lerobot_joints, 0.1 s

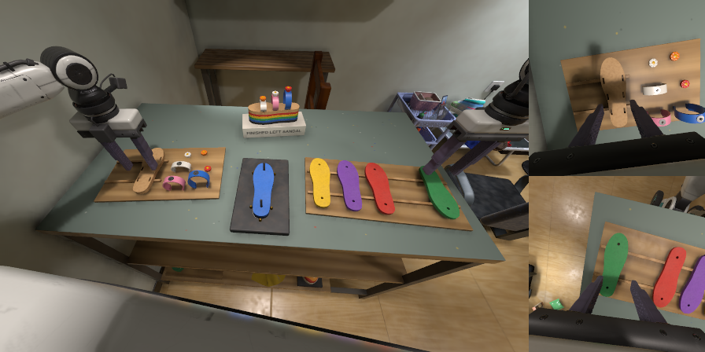R joints 85 49 -81 66 -95 94 6, 558 -400 81, 0 1 -100, -17 99 1, 62. L joints 79 72 -79 97 86 -92 37, 443 425 64, -1 1 -100, 21 -98 -2, 60. Torso joints 311. Base. Head 10 52. Camera 144 13 474, 61 11 -78, 17 -98 0
{"right_j1.pos": 85.1, "right_j2.pos": 49.5, "right_j3.pos": -80.5, "right_j4.pos": 65.6, "right_j5.pos": -94.7, "right_j6.pos": 94.0, "right_j7.pos": 6.2, "right_grip.pos": 49, "left_j1.pos": 79.1, "left_j2.pos": 71.7, "left_j3.pos": -78.9, "left_j4.pos": 97.1, "left_j5.pos": 86.1, "left_j6.pos": -91.8, "left_j7.pos": 37.0, "left_grip.pos": 47, "t1.pos": 311.1, "forward.pos": 0.0, "left.pos": 0.0, "turn_left.pos": 0.0, "pan.pos": 10.0, "tilt.pos": 51.5}

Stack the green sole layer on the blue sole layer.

{"right_j1.pos": 83.7, "right_j2.pos": 49.4, "right_j3.pos": -80.7, "right_j4.pos": 63.0, "right_j5.pos": -95.6, "right_j6.pos": 91.9, "right_j7.pos": 9.1, "right_grip.pos": 49, "left_j1.pos": 79.1, "left_j2.pos": 71.7, "left_j3.pos": -78.9, "left_j4.pos": 97.1, "left_j5.pos": 86.1, "left_j6.pos": -91.8, "left_j7.pos": 37.0, "left_grip.pos": 47, "t1.pos": 311.2, "forward.pos": -0.1, "left.pos": 0.0, "turn_left.pos": 0.0, "pan.pos": 10.0, "tilt.pos": 51.5}
